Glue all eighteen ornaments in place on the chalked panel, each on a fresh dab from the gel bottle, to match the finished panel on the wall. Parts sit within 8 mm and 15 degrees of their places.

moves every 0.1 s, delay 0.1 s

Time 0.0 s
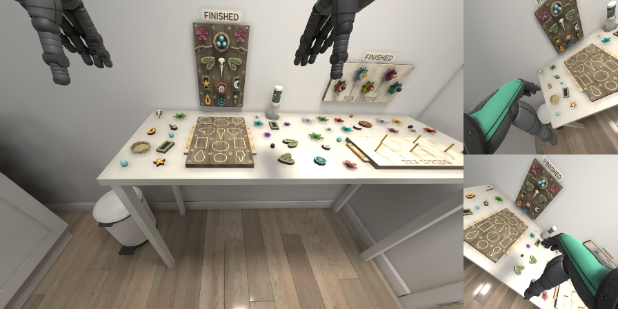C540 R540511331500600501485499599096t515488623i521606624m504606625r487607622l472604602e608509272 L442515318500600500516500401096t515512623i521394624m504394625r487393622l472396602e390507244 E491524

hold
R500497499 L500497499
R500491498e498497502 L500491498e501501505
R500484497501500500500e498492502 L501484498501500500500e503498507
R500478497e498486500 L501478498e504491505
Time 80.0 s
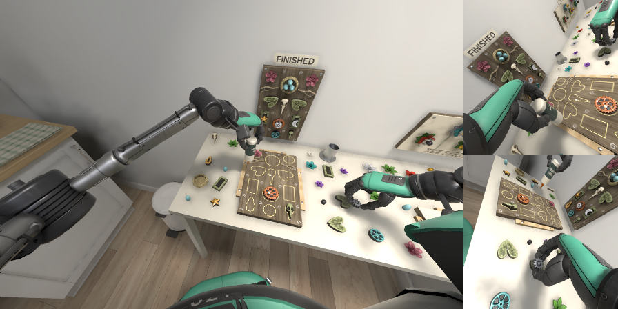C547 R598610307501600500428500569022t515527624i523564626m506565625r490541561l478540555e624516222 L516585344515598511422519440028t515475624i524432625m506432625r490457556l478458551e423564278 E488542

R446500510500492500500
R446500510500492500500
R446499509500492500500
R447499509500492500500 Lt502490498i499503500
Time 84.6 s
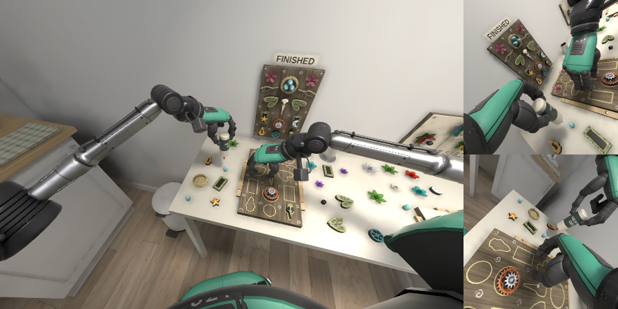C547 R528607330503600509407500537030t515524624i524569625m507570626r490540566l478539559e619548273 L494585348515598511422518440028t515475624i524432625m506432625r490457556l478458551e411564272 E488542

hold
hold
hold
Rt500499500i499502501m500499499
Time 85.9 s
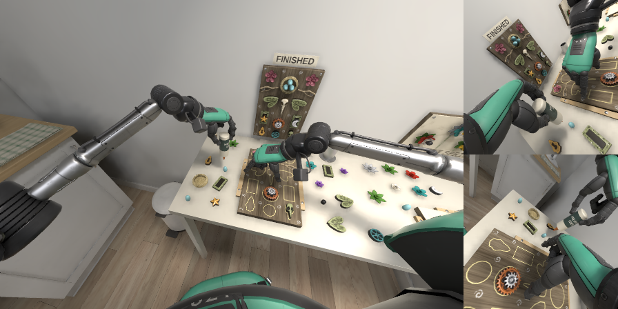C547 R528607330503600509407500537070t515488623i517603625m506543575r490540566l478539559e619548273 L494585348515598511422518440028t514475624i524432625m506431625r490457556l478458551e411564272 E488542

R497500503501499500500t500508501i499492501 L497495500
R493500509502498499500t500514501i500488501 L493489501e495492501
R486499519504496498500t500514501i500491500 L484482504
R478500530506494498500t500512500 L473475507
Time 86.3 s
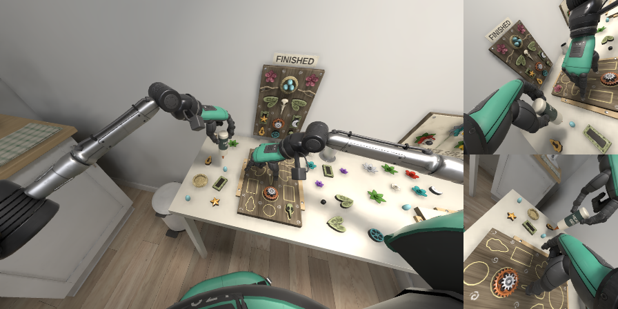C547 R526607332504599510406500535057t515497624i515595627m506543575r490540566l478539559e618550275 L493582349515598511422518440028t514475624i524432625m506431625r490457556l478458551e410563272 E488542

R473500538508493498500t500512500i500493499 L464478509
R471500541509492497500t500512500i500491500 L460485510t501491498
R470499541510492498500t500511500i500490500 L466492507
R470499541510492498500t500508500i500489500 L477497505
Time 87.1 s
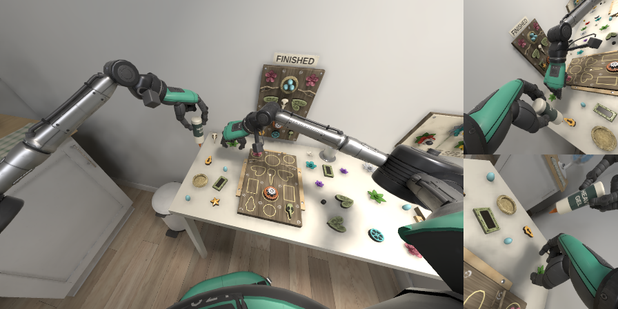C547 R502607366505594534401500513027t515517625i515577626m506543574r490540566l479539559e590562298 L472573353515598511422518440028t515475624i524432625m506431625r490457556l478458551e403558269 E488542

R471503542511492500500t500501500i500498500m500500501r501500500
R471506542511492500500t500501500
R473512540510492500500i500501500m500500501 L500500500
R476516536510492501500i500499500
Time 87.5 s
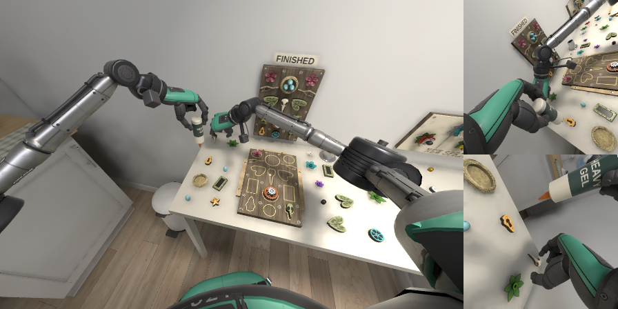C547 R489608385500588547400500500024t515519624i515574626m506543574r490540566l479539559e572563305 L472573353515598511422518440028t515475624i524432625m506431625r490457556l478458551e403558269 E488542

R482516527509494501500t500501500 Lt502491498
R489513517506497501500
R496508508
R500503502502499500500
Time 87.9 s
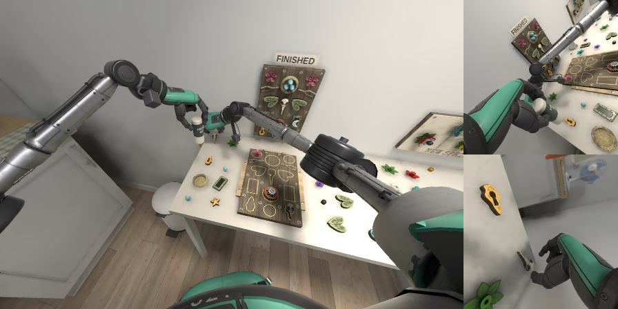C547 R481615396495583556400500491022t515520624i515573626m506543575r491540566l479539559e555564307 L472573353515598511422518440028t516475624i524432625m506432625r490457556l478458551e403558269 E488542

hold
hold
R500499500
hold
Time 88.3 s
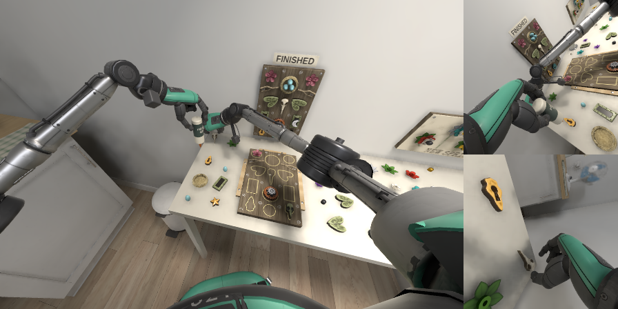C547 R480616397494582557400500490022t515520624i515573626m506543575r491540566l479539559e554564307 L472573353515598511422518440028t516475624i524432625m506432625r490457556l478458551e403558269 E488542

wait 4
R500499500
hold
R500499500
hold
hold
R500500500500501500500
R501502498500502500500
R502503497500502500500
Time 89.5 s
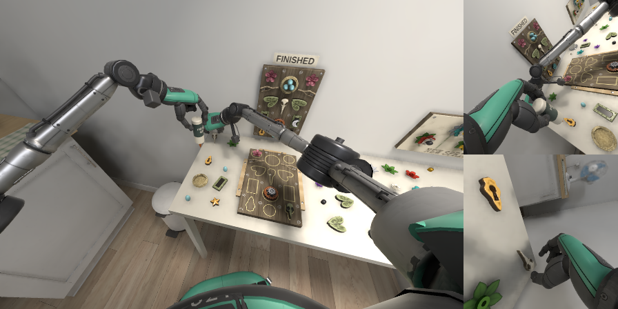C547 R480615397495582557400500491022t515520624i515573626m506543575r491540566l479539559e554564307 L472573353515598511422518440028t516475624i524432625m506432625r490457556l478458551e403558269 E488542

R502504498
R500505499
R499506499 Lt500491498i499504499
R500505500
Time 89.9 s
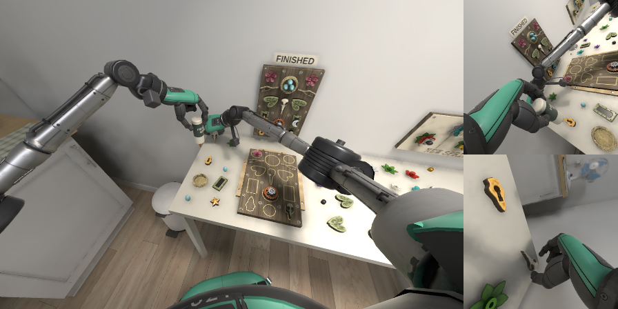C547 R481618397496582557400500493022t515520624i515573626m506543575r491540566l479539559e555565306 L472573353515598511422518440028t516475624i524432625m506432625r490457556l478458551e403558269 E488542

R500505500
R500505500
R500505500
R500505500
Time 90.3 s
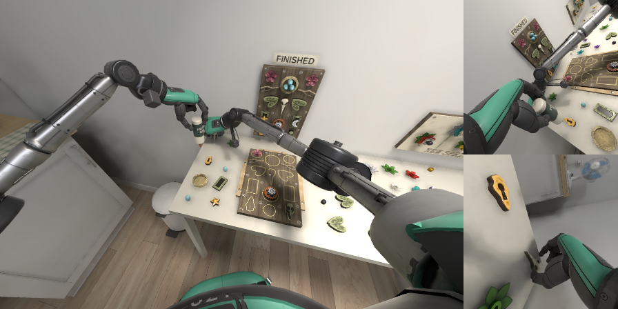C547 R481620397496582557400500492022t515520624i515573626m506543575r491540566l479539559e554566306 L472573353515598511422518440028t516475624i524432625m506432625r490457556l478458551e403558269 E488542

R500506499
R500505499
R501499500
Rt502500500
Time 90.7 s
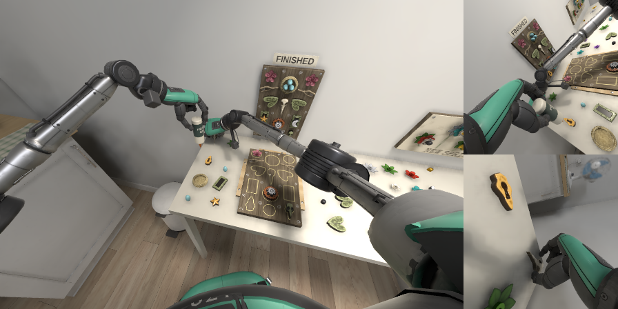C547 R481621397496582558400500493022t513520624i515573626m506543575r491540566l479539559e553567306 L472573353515598511422518440028t516475624i524432625m506432625r490457556l478458551e403558269 E488542

hold
hold
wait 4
Rt501501500
hold
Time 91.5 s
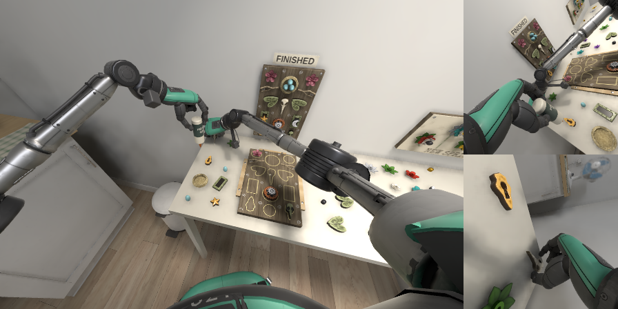C547 R481621397496582557400500493022t515521624i515573626m506543575r491540566l479539559e553566306 L472573353515598511422518440028t516475624i524432625m506432625r490457556l478458551e403558269 E488542

hold
R500499499
R500499498500499500500t500503500i500496500
R500500498t500508500i500490500
Rt500512500i501487500
Rt500511500
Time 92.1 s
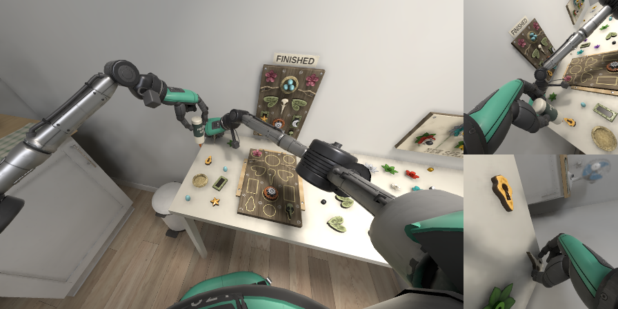C547 R481621396495582557400500492014t515526624i515566626m506543575r491540566l479539559e554567305 L472573353515598511422518440028t516475624i524432625m506432625r490457556l478458551e403558269 E488542

Rt500504500
Rt501503499i501494498m500500499r499500499
Rm500500497r499500498l500500498
Rr500500497
Ri500496499m500500497r500500497l500500497 Lt499491498
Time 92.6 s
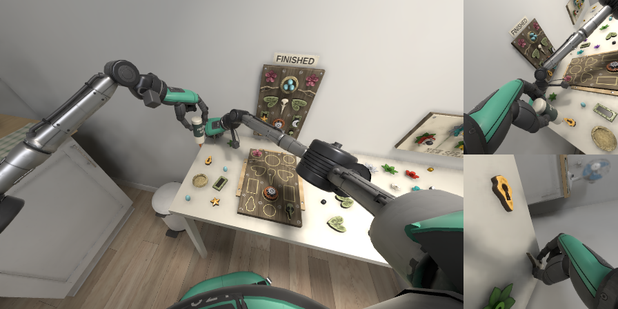C547 R481621396495582557400500492009t515528625i516562626m506543573r490540565l479539559e554567305 L472573353515598511422518440028t516475624i524432625m506432625r490457556l478458551e403558269 E488542

Rm500500497l500501498
hold
Rt501504499m500500498r500501498
hold
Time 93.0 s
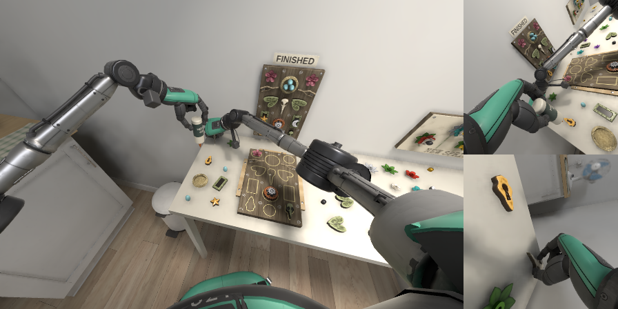C547 R481621396495582557400500492009t515528625i515562626m507543569r490540561l478540556e554567305 L472573353515598511422518440028t515475624i524432625m506431625r490457556l478458551e403558269 E488542

hold
R500492500
R502483498
R510476490500502500500t500504499i500496499l501500499
R520475479499503500500i500497499
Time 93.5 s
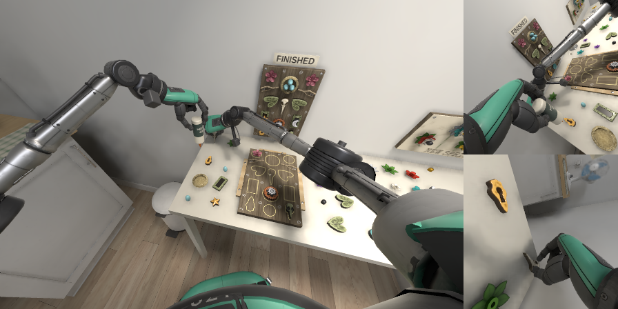C547 R482616395496582558400500492004t516532624i516558625m507543569r490541561l478540555e556566306 L472573353515598511422518440028t515475624i524432625m506431625r490457556l478458551e403558269 E488542

R530482470499504500500t499502501i500500501m500500506r500499506l500499504
R522492478500504500500t500502501i500501501
Rt500502501r500500504
R499501499t500504499i500495499m500501500r500501500
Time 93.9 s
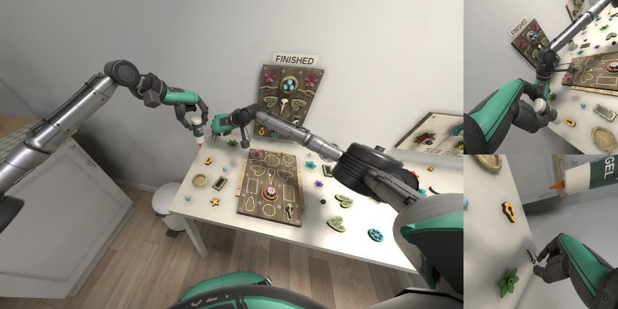C547 R491610387499582558400500498001t515534624i516558626m507543574r490540566l478539559e574566303 L472573353515598511422518440028t514475624i524432625m506431625r490457556l478458551e402558269 E488542

Rt500501500i500499500m499500500r500501500 Lt501491498
R500500500i500501500
Rm500500501r500500501
hold
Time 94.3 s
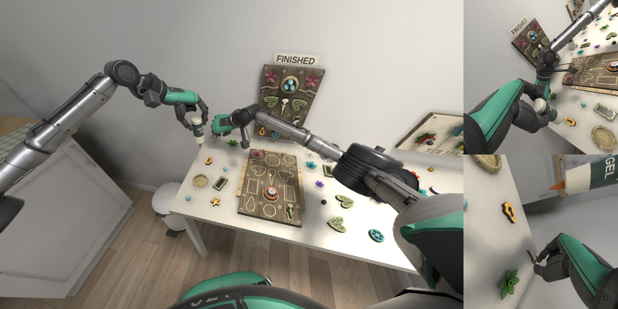C547 R491610387499582558400500498000t515536624i516556625m506543574r490541566l478539559e575566303 L472573353515598511422518440028t515475624i524432625m506432625r490457556l478458551e403558269 E488542

hold
hold
hold
hold
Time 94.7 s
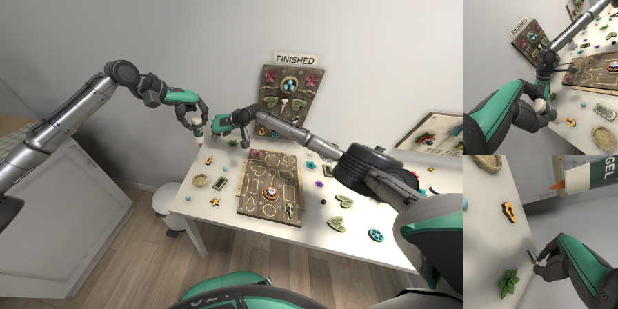C547 R491610387499582557400500498000t515536625i516557625m506544575r490540566l478539559e575566303 L472573353515598511422518440028t515475624i524432625m506432625r490457556l478458551e403558269 E488542

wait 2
R500494500
R498488502t500497500i499503500
R489487512t500492500i499509500
R481492523500499500500t500487500i499514500
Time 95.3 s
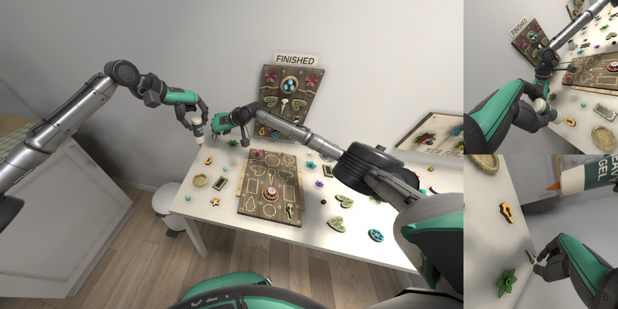C547 R491608387499582558400500498001t515535625i516558625m506544575r490540566l478539559e574566303 L472573353515598511422518440028t515475624i524432625m506432625r490457556l478458551e403558269 E488542

R479508525500498500500t500488500i500512500
R482523521
R489524513i500503500 Lt502491498
R495516506
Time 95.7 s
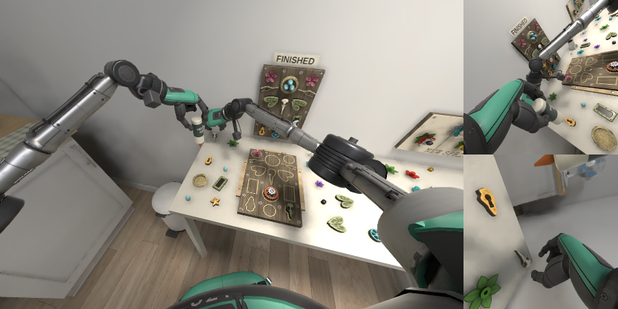C547 R482612397498582557400500496021t515521625i516572625m506544575r490540566l478539559e556564306 L472573353515598511422518440028t515475624i524432625m506432625r490457556l478458551e403558268 E488542

R499508502
hold
hold
hold
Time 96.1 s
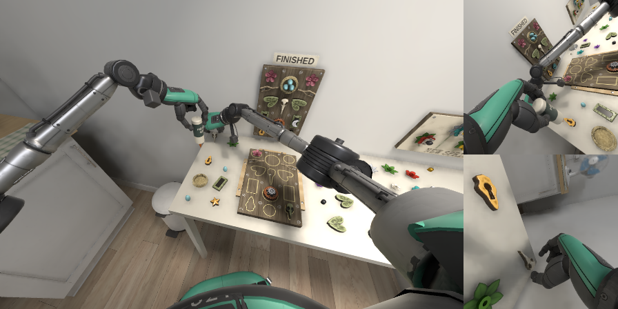C547 R481615398498582557400500496022t515521625i515573625m506544575r490540566l478539559e554565306 L472573353515598511422518440028t516475624i524432625m506432625r490457556l478458551e403558269 E488542

hold
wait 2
R500500499500499500500
R499502499500498500500
R499504499
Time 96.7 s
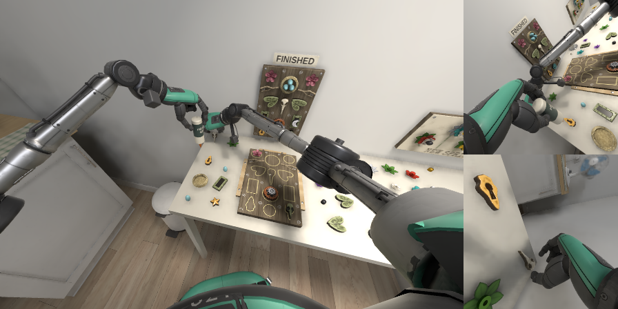C547 R481616398497582557400500495022t515521625i515573625m506544575r490540566l478539559e554565306 L472573353515598511422518440028t516475624i524432625m506432625r490457556l478458551e403558269 E488542

R500505499500499500500
R500505499
R500505500
R500505500 Lt499491498
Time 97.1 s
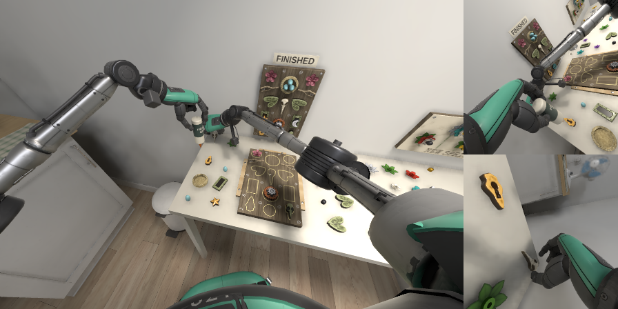C547 R481618398497582557400500494022t515521625i515573625m506544575r490540566l478539559e553565306 L472573353515598511422518440028t516475624i524432625m506432625r490457556l478458551e403558269 E488542

R500505499
R500506500
R500506500
R500505500
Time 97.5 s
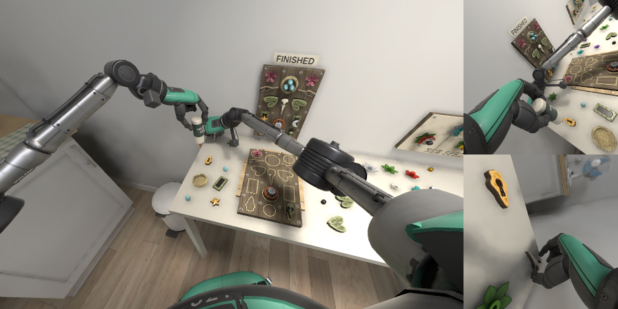C547 R481621398497582557400500494022t515521625i515573625m506544575r490540566l478539559e552566306 L472573353515598511422518440028t515475624i524432625m506432625r490457556l478458551e403558269 E488542

R500505500
R500499500
hold
hold
